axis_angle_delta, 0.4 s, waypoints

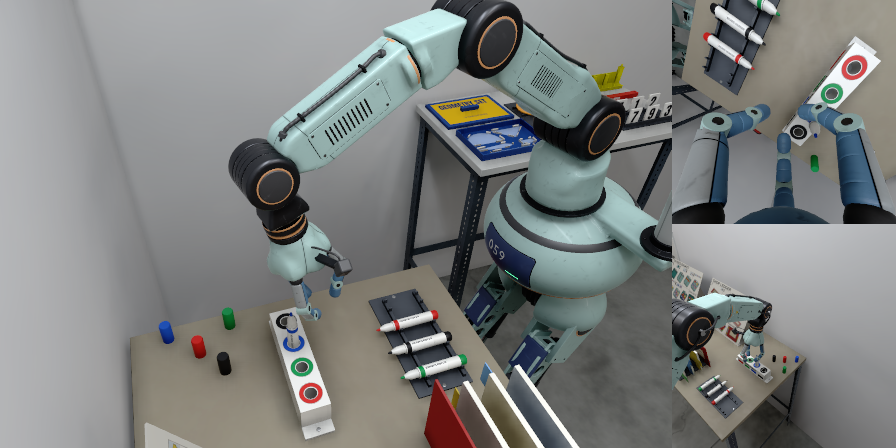R 547 68 143, -25 6 -97, 96 -9 -26, 37, tips 0 -27 147, 23 14 147, -23 13 147. Base. Camera 772 593 759, -34 -70 -63, -90 44 0

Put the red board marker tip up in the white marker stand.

position: -9.4 1.2 -7.1; rotation: 0.05 1.00 -0.04 28.6; gripper: 3.8; index: 0.0 0.0 0.0; middle: 0.1 0.0 0.0
